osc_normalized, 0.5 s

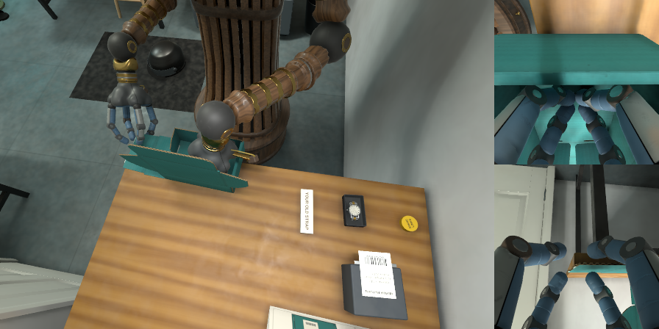R 547 -240 806, 73 9 -67, 39 76 52, 45, tips 0 -32 179, 33 0 179, 0 32 179, -32 0 179. L 616 49 820, 0 -20 -98, 74 65 -13, 9, tips 0 11 175, 12 -3 176, 0 -17 179, -17 0 179. Base. Camera 881 234 1531, -38 -10 -92, -17 98 -4

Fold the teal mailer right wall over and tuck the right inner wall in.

[0.001, 0.004, 0.041, 0.000, -0.001, 0.035, 0.53, 0.000, 0.000, 0.000, 0.000, 0.000, 0.000, 0.000, 0.000, 0.000, 0.000, 0.000, 0.000, 0.000, 0.000, 0.000, 0.000, 0.000, 0.000, 0.73, 0.000, 0.041, 0.015, 0.029, 0.020, 0.014, 0.000, 0.000, 0.000, 0.000, 0.000, 0.000, 0.000, 0.000, 0.000]
